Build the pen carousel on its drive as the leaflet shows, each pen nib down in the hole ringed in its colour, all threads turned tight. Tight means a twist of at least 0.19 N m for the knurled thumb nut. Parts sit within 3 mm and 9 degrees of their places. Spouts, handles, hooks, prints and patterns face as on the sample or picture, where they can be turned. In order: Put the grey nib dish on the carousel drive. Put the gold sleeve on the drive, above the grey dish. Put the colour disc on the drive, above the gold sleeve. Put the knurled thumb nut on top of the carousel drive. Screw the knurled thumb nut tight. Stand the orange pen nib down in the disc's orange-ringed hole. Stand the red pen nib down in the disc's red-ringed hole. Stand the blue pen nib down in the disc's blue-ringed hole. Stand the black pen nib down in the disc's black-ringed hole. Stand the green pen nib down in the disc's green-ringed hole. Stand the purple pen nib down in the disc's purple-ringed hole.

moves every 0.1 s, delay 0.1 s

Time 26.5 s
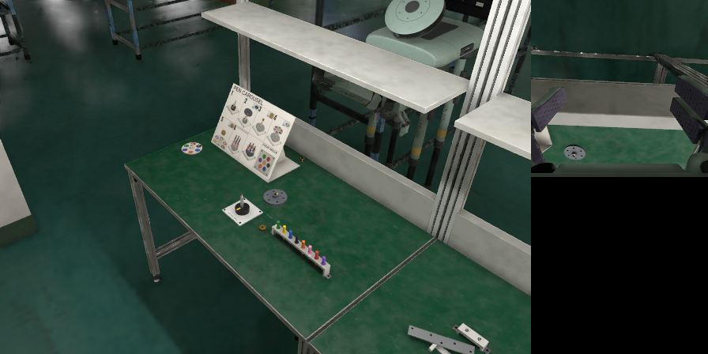C537 R627745653500600500568500427120e564713711

hold
B500499497
B501498489
B503496478
B504493467
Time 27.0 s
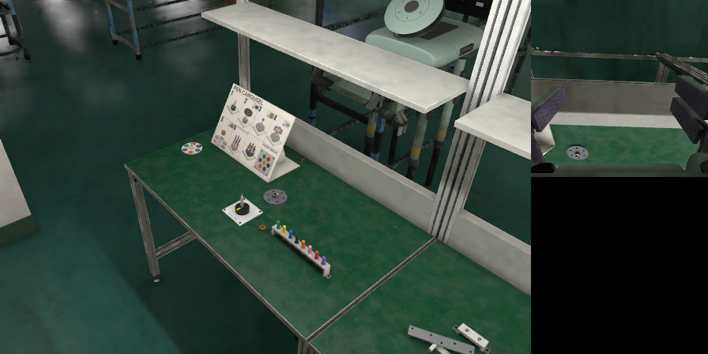C537 R624745655500600500566500425120e563713713

B504491458
B505489448
B506488441
B507486435
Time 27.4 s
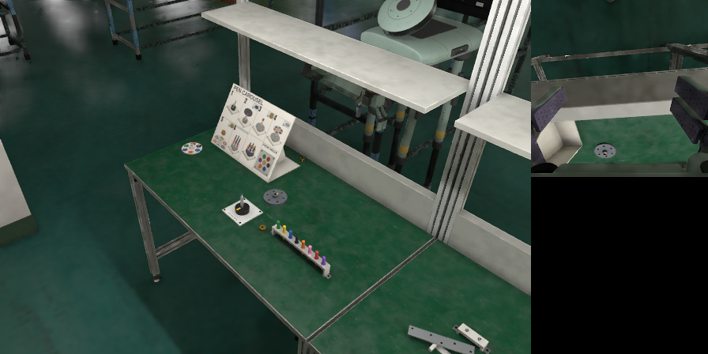C537 R605745666500600500555500417120e554713730

B507485428
B507485427
B507484424
B507484425
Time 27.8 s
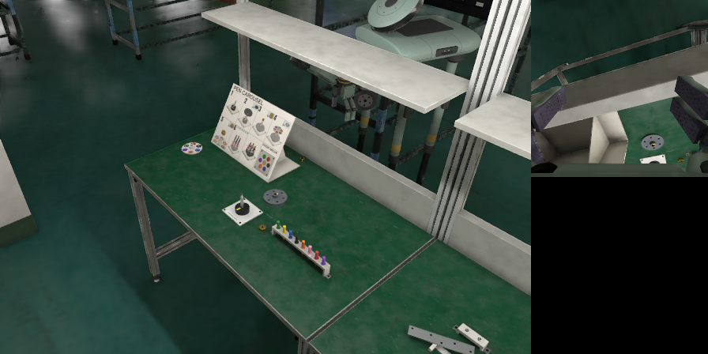C537 R579745688500600500536500407120e543713761

B507484425
B507485430
B507486434
B506488441
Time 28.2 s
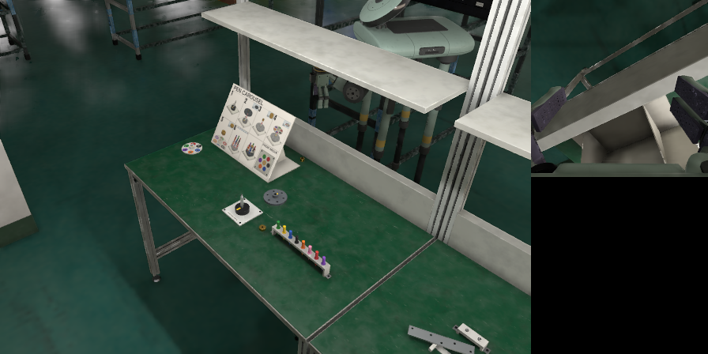C537 R558745717500600500514500401120e539713797

B505490448
B504491456
B504493466
B503495477
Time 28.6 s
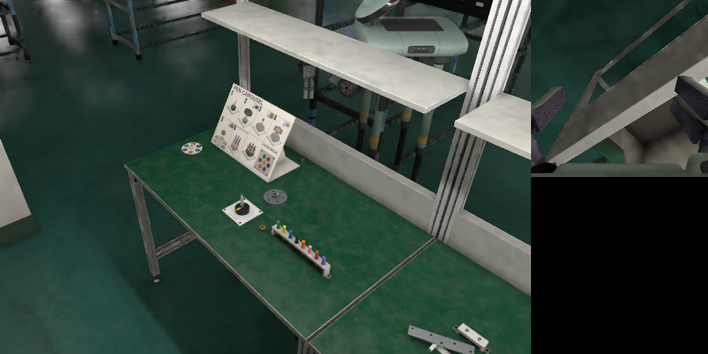C537 R548745738500600500499500400120e541713822

B501498488
B500499496
B500500499
B501500498
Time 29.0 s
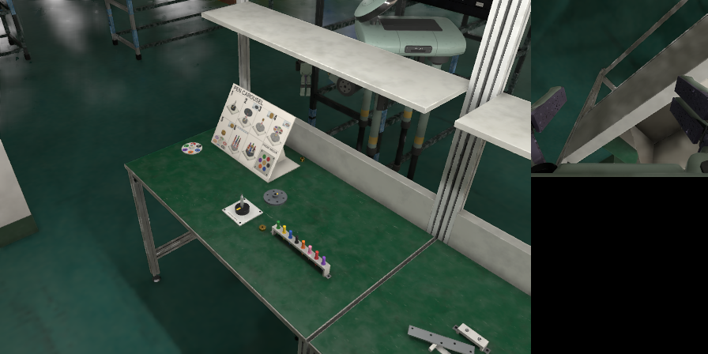C537 R546745743500600500496500400120e543713828

B501499495
B501498494
B501498492
B501498491
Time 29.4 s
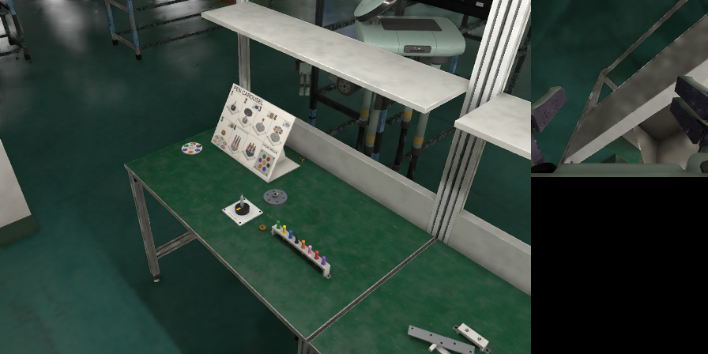C537 R545745745500600500495500400120e543713830

B501498490
B501498489
B501498488
B501497486
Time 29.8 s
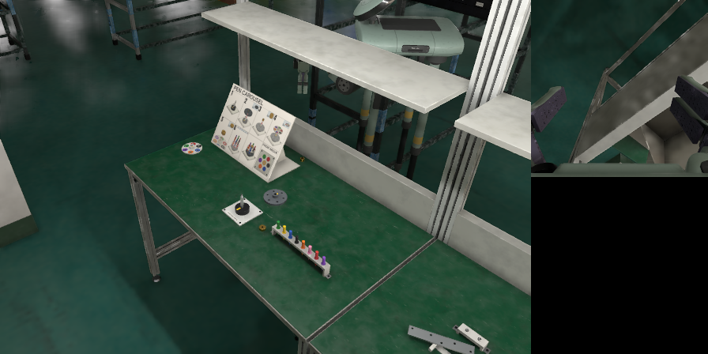C537 R543745750500600500491500400120e544713835

B502497485
B502497485
B502497484
B501497484
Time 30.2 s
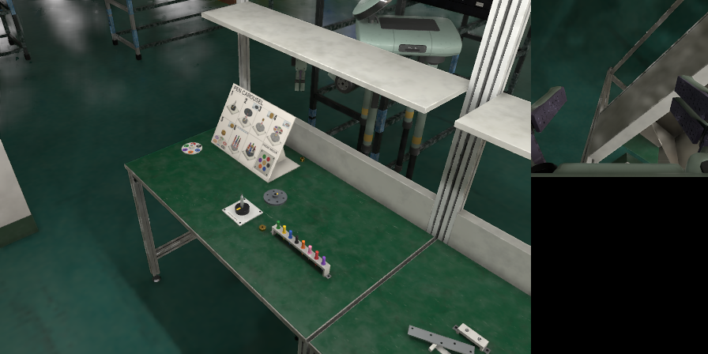C537 R541745757500600500486500401120e547713843

B502496483
B502496482
B502496483
B502497483
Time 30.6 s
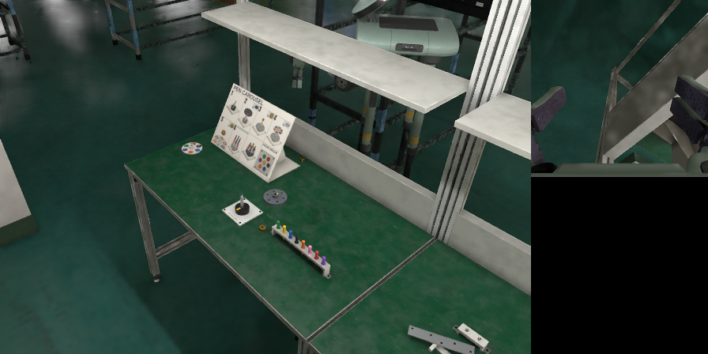C537 R540745765500600500482500402120e549713849

B502497483
B502496482
B502496483
B501497484
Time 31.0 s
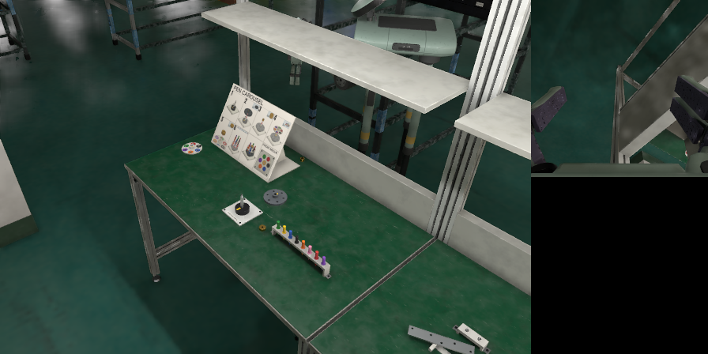C537 R538745773500600500476500403120e552713857

B501497484
B502497485
B502497486
B501497487
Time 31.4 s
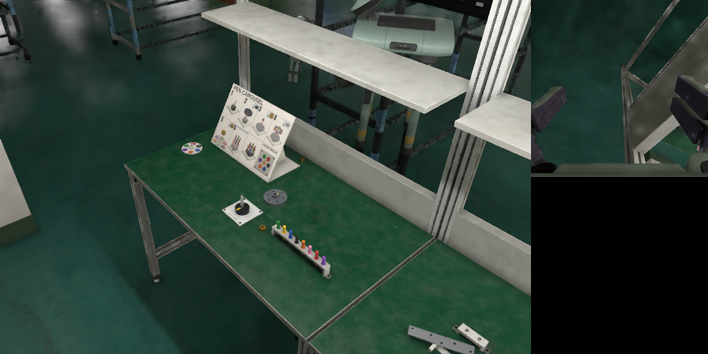C537 R537745780500600500472500404120e555713863

B501498488
B501498489
B501498490
B501498491
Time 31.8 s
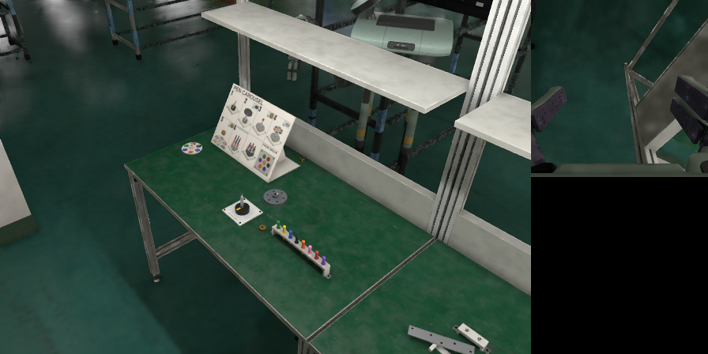C537 R537745786500600500468500405120e558713868

B501498493
B501499495
B501499496
B500500497
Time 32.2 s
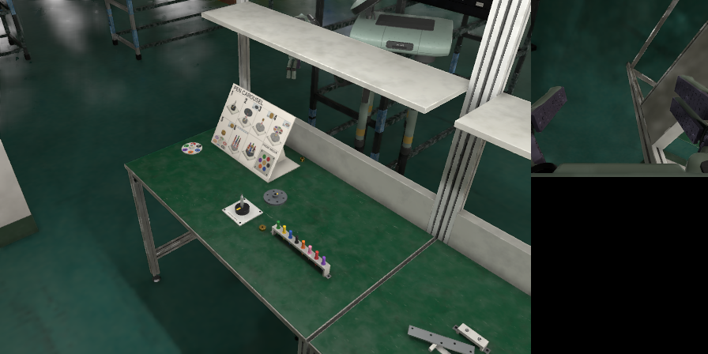C537 R537745789500600500467500406120e559713872

hold
hold
hold
hold
hold
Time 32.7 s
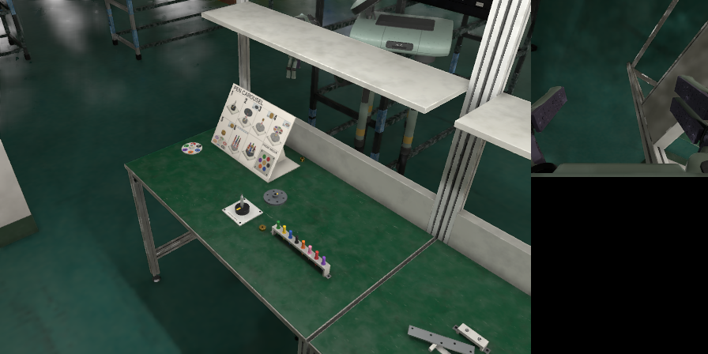C537 R537745790500600500466500406120e560713872

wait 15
B501503493
B504509480
B507517465
B509523453
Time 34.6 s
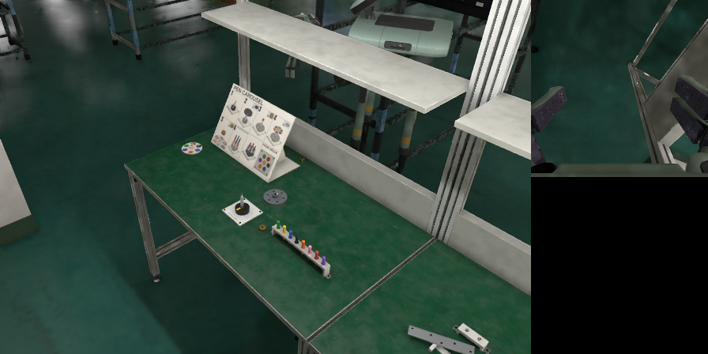C537 R535745793500600500463500407120e561713873

B512528443
B514531435
B514532432
B514532431
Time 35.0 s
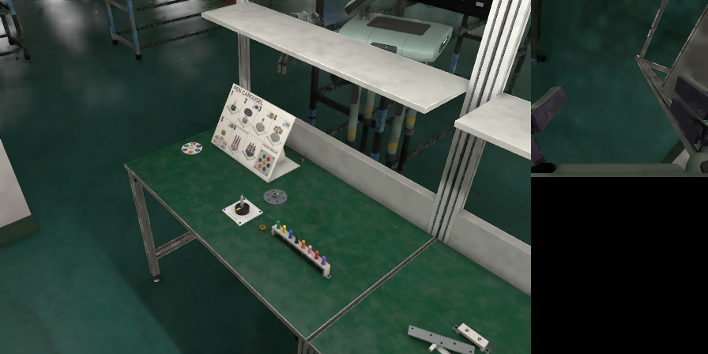C537 R528745806500600500447500415120e567713880

B514531434
B512528441
B510524449
B508518461
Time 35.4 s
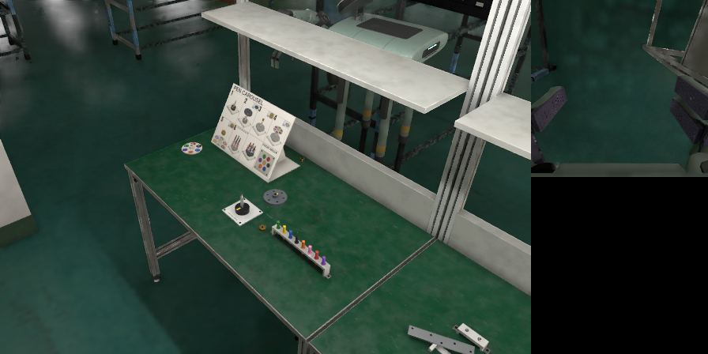C537 R523745821500600500431500427120e576713887

B505511476
B502504490
B505500498
B514499501
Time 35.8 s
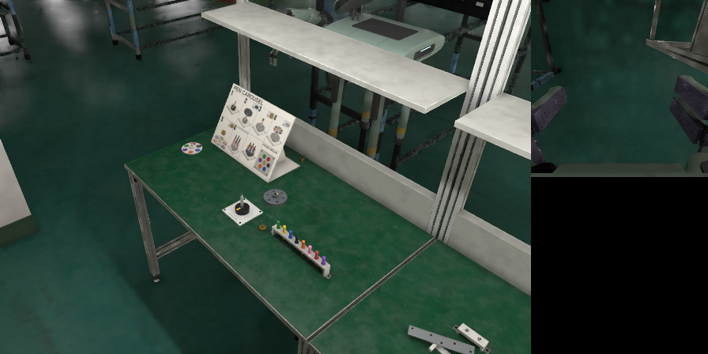C537 R522745826500600500427500432120e580713889

B526500500
B537501499
B546501498
B552501498
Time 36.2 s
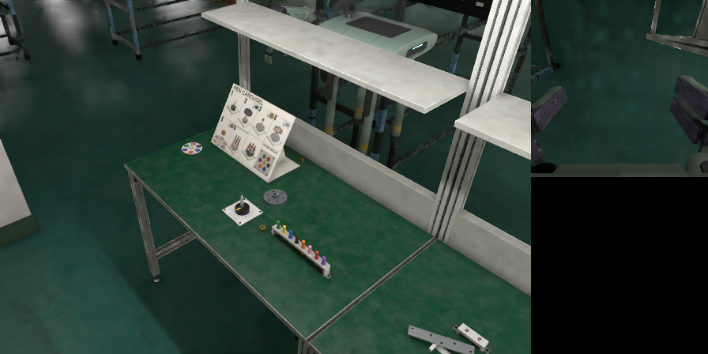C537 R514745836500600500427500432120e574713897

B559501498
B564501498
B566501498
B566501498
